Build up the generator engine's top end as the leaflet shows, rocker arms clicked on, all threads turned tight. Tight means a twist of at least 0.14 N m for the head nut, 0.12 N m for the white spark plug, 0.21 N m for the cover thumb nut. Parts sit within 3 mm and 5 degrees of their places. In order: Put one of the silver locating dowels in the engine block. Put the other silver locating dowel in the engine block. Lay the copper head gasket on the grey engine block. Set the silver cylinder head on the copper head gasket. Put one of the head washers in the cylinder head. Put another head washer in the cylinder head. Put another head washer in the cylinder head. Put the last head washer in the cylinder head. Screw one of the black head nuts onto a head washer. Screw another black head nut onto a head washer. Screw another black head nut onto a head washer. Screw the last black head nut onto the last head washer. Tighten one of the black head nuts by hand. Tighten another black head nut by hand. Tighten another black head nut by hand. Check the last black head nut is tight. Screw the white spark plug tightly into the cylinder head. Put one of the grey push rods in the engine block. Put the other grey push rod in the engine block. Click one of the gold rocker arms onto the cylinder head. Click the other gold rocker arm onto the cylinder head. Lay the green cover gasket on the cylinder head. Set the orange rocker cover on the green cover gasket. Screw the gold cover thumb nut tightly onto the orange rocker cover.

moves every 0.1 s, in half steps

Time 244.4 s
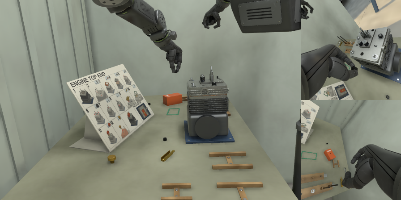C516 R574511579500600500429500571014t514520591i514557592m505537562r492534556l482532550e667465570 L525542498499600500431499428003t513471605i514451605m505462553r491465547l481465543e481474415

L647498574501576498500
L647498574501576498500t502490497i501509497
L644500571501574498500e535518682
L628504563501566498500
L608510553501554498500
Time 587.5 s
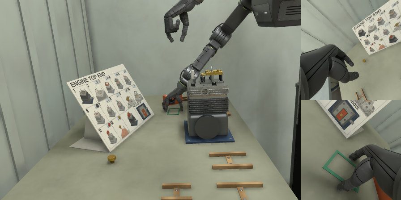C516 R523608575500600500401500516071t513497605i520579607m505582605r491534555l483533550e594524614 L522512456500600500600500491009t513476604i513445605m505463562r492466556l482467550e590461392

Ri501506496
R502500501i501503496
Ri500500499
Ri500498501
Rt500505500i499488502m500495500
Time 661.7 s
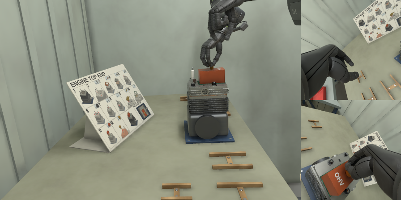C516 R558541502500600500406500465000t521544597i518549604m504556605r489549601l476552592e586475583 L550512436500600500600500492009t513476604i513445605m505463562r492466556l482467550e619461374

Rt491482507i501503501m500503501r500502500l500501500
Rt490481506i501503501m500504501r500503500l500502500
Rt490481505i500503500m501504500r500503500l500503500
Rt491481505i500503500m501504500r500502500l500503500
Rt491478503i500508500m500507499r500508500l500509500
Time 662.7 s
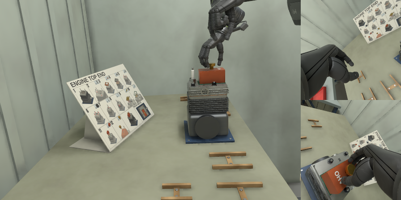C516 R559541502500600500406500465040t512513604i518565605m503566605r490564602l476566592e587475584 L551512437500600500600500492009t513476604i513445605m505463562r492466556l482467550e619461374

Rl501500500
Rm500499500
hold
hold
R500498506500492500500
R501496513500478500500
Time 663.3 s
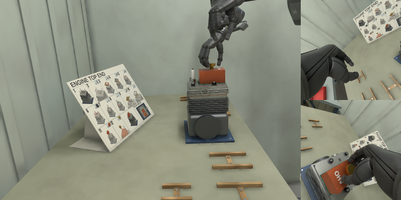C516 R559541502500600500407500464036t512515605i518564605m503564605r490565602l477566592e587475584 L551512437500600500600500492009t513476604i513445605m505463562r492466556l482467550e619461374

R500498515500458500500
R501498511500440500500
R500498506499430502500e514464523
R501498502499424502500
R501498502500424500500
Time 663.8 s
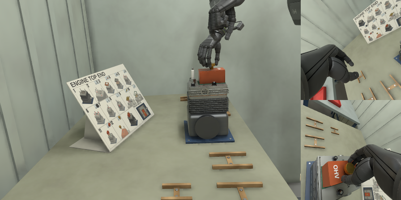C516 R559541504500600501431501428036t512515605i518564605m503564605r490565602l477566592e589470589 L551512437500600500600500492009t513476604i513445605m505463562r492466556l482467550e619461374

R503498503500422500500
R501496502498424499500
R498496501498424501500e496470486
R496496501497426503500
R498496499497426503500
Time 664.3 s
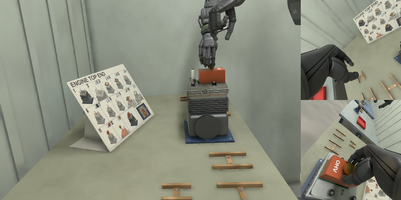C516 R558541504500600501476501403036t512515605i518564605m503564605r490565602l477566592e589462587 L551512437500600500600500492009t513476604i513445605m505463562r492466556l482467550e619461374

R502496501498430501500
R504496501498438499500
R504498501498458499500
R504498499498476499500
hold
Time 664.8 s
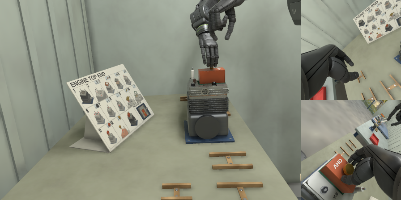C516 R558541504500600500508500400036t512515605i518564605m503564605r490565602l477566592e589472588 L551512437500600500600500492009t513476604i513445605m505463562r492466556l482467550e620461374

hold
hold
R503500503
Rt500503500i500497500m500497500r500497500l500497500
Rt500506500i500495500m500495500r500495500l500495500
Ri500495500m500495500r500495500l500495500
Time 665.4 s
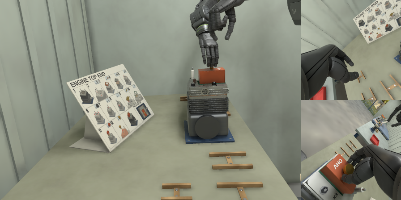C516 R558541504500600500509500400029t513519605i518560605m503560605r490561602l477562592e589473588 L551512437500600500600500492009t513476604i513445605m505463562r492466556l482467550e620461374

Rt500505500i500495500m500495500r500495500l500495500
Rt500505500i500495500m500495500r500495500l500495500
Rt500500499i500495500m500495500r500495500l500495500
Rt500502500i500499500m500499500r500495500l500495500
Rt502518495i499492498m500496498r500495500l500496500
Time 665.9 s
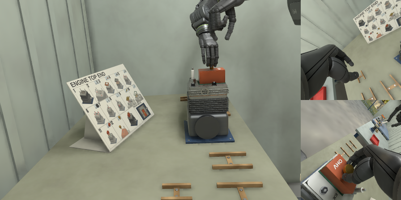C516 R558541504500600500509500400024t512520605i518556606m503557606r490554602l477554592e589473588 L551512437500600500600500492009t513476604i513445605m505463562r492466556l482467550e620461374

Rt504534486i499484494m500492496
Rt506542477i499478491m501488495
Rt505540478i499478490
Ri499476490m501486494r500499500l500499500
Rt503535482i500478491m501486495
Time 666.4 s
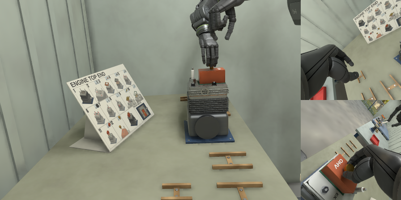C516 R559541504500600500509500400019t514525604i517555605m503557605r490551602l477552592e589473588 L551512437499600500600501492009t513476604i513445605m505463562r492466556l482467550e619461374

Rt504538478i501476490m501485494
hold
hold
Rt503538479
R498498499500504500500
R498498499500516500500
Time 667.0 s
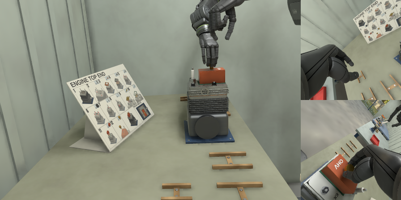C516 R559541504500600500509500400019t514525604i514555605m503557605r490550602l477552592e589473588 L551512437499600500600501492009t513476604i513445605m505463562r492466556l482467550e619461374

R498498499500528500500e501468498
R498498499501540502500
R496498499501544502500
R496498499499546502500e499448489
R496498501498544499500e499456489
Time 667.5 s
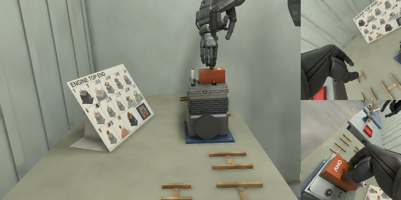C516 R559541504500600501486501401019t512525604i514555605m503557605r490550602l477552592e589465587 L551512437500600500600501492009t513476604i513445605m505463562r492466556l482467550e619462374

R496498501498534499500t503538479
hold
R496498501
hold
hold
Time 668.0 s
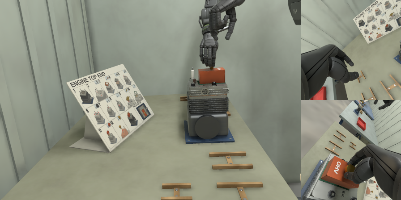C516 R559541504501600500472500404019t510524604i515555605m503558605r490550602l477552592e589460586 L551512437499600500600501492009t513476604i513445605m505463562r492466556l482467550e619461374

hold
R495498503501516502500e501500502
R495498503501530502500t507539479
R493498502499530502500r500494498
R493498502
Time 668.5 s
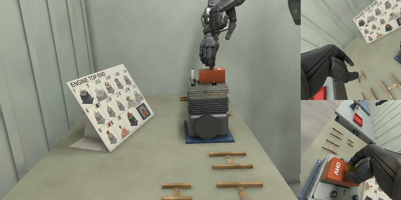C516 R559541503500600500462500408019t508524604i515554605m504558605r489550602l477552592e589460586 L551512437499600500600501492009t513476604i513445605m505463562r492466556l482467550e619461374

hold
Rt509539478r500499499
Rt510539478m500484493r500501500
hold
R495498505500504500500r501497499
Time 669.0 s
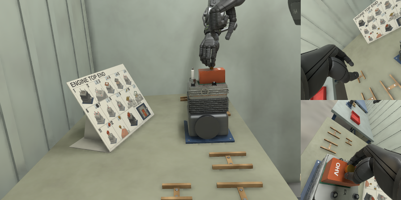C516 R559541503500600500459500409019t509524604i515554605m503558605r489549602l477552592e589460586 L551512437499600500600501492009t513476604i513445605m505463562r492466556l482467550e619461374

R495498505500516500500
R495498505500530500500
R495498505501528502500
R495498505499520502500
hold
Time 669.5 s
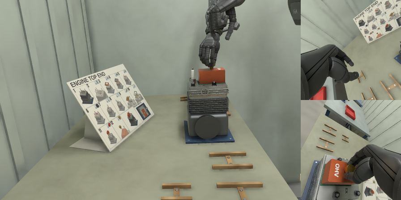C516 R559541503500600500448500415019t509524604i515554605m502557605r489548602l477552592e589463588 L551512437499600500600501492009t513476604i513445605m505463562r492466556l482467550e619461374

Rt511539478r500499500
hold
hold
R501500502500500500500
Rr500501500
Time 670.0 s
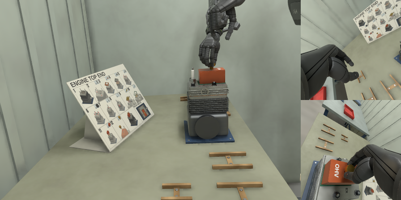C516 R559541503500600499447500415019t511524604i515554605m502557605r489548602l477552592e589464588 L551512437499600500600501492009t513476604i513445605m505463562r492466556l482467550e619461374

hold
hold
Rt499529483i502477489m502484493r501494498
Rt496510495i503480492m502488496l500497500
Rt496507497
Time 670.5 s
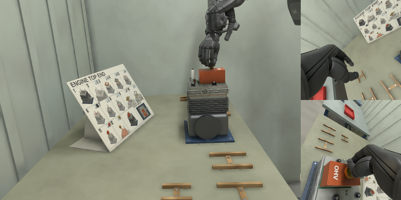C516 R558541502501600499447500415000t523552592i515549603m503552604r490545601l477551592e589464588 L550512436500600500600500492009t513476604i513445605m505463562r492466556l482467550e619461374

Rt495508496i501482492m501489496r501498499l500497500
Rt496506496m500489496
Rt494494503i502490495m500495498r500504501l499505501
Rt490473510i500507500m500505500r500510501l499509501
Rt489463511i500515501m500510500r500514501l500513500
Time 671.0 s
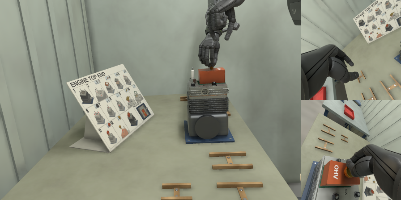C516 R559541502500600499447500415000t523549595i516551604m504555605r490549601l476553593e589464588 L550512436500600500600500492009t513476604i513445605m505463562r492466556l482467550e619461374

Rt490465510i501516501m500510500r500511501
Rt489464508i501510501r499510500l501509499
Rt491477501i500503500m500502500
Rt498495500i500499500
Rt501503500r500501500l500501500
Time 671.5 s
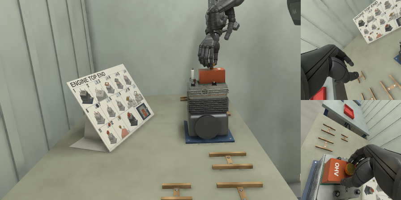C516 R559541504501600499447500415044t511508604i517565605m504564605r489564602l477566592e590464588 L550512437500600500600500492009t513476604i513445605m505463562r492466556l482467550e619461374

Rt502506500
Rt501505500i500499500
hold
hold
hold
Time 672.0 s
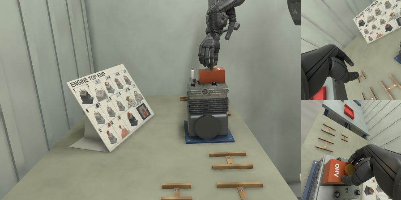C516 R559541503500600500447500415037t513515605i517564605m504564605r489564602l477566592e589464588 L551512437500600500600501492009t513476604i513445605m505463562r492466556l482467550e619461374

hold
R499484502500502500500t500496500i500504500m500504500r500505500l500504500
R496468505t500493500i500507500m500507500r500507500l500506500
R498452508
R500444515l500503500
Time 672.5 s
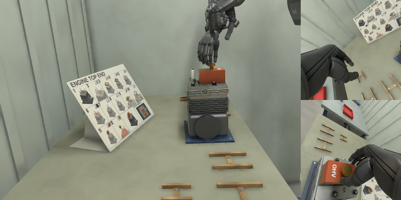C516 R558538504501600500446500416045t513510605i517569605m503569605r489569602l477571592e590461589 L551512437500600500600500492009t513476604i513445605m505463562r492466556l482467550e620461374

R504446537
R508452562501500502500
R512458593e562466567
R512458613
R513460618
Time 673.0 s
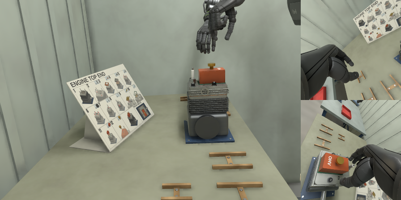C516 R559528516499600500446500416050t513508605i517571605m503571605r489571602l477572592e600454599 L551512437500600500600500492009t513476604i513445605m505463562r492466556l482467550e620461374

R513462610
R511470586
R510478563
R506488537501500498500
hold
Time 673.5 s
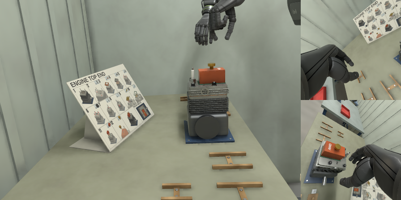C516 R560522533500600500446500416050t513508605i517571605m503571605r489571602l477572592e613454611 L551512437500600500600501492009t513476604i513445605m505463562r492466556l482467550e619461374

hold
hold
hold
hold
hold
